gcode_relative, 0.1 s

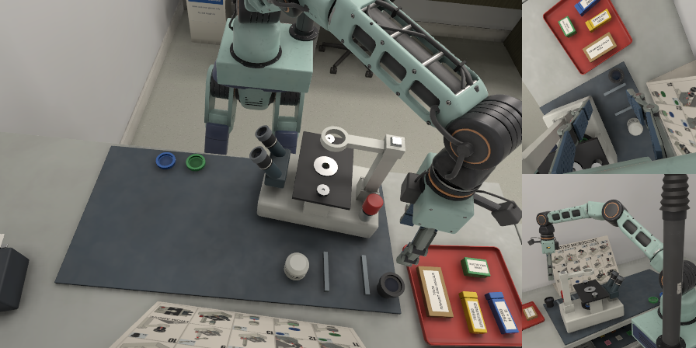R 592 331 215, 1 10 -100, 98 -21 -1, 70. Base. Camera 862 56 767, -56 -1 -83, -9 99 5

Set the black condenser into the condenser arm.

G91 G1 X8.9 Y5.2 Z-20.5 A-0.1 B0.1 C-0.4 S69.9
